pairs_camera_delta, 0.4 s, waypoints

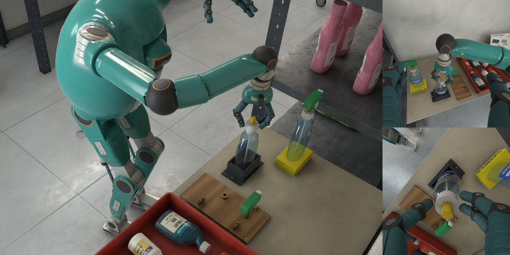R 187 -15 1333, -5 73 68, 99 -3 10, 42, tips 0 -30 146, 12 29 147, -12 29 146. L 115 -327 1249, 41 87 -28, -86 27 -43, 126, tips 0 75 145, 12 -74 147, -12 -74 147. Base. Camera 1090, 6 -74 -68

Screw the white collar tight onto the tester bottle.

R: position x=+0 y=+0 z=+0 rotation rx=+0.0 ry=+0.1 rz=+0.1 grip=-10 thumb thumb_x=+0 thumb_y=+5 thumb_z=+0 index index_x=+0 index_y=-5 index_z=+0 middle middle_x=+0 middle_y=-5 middle_z=+0 | L: position x=+0 y=+0 z=+0 | base forward=+0 left=+0 turn_left=+0.0
